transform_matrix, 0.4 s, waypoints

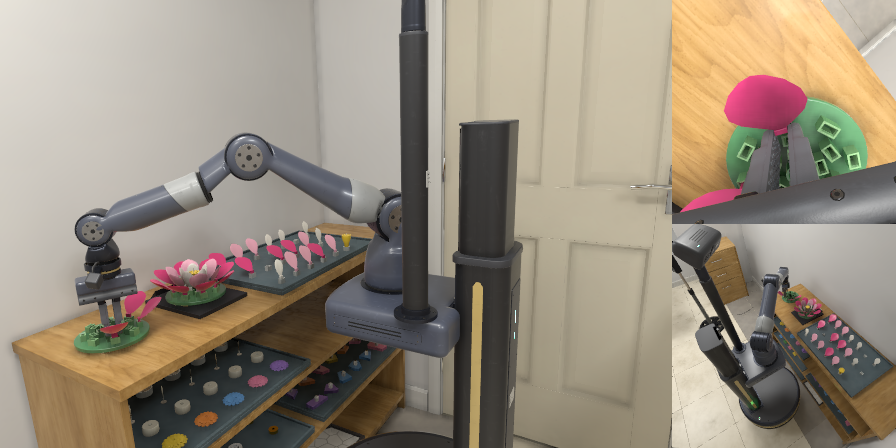R 503 467 44, 0 0 -100, 45 89 0, 11. Base. Camera -408 998 468, 52 -82 -22, -85 -52 -4
matrix: -0.891 0.454 0.001 0.503 0.454 0.891 0.003 0.467 0.001 0.003 -1.000 0.044; gripper: 0.011
base: 0.000 0.000 0.000

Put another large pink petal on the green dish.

matrix: -0.891 0.454 0.001 0.503 0.454 0.891 0.003 0.468 0.001 0.003 -1.000 0.035; gripper: 0.009
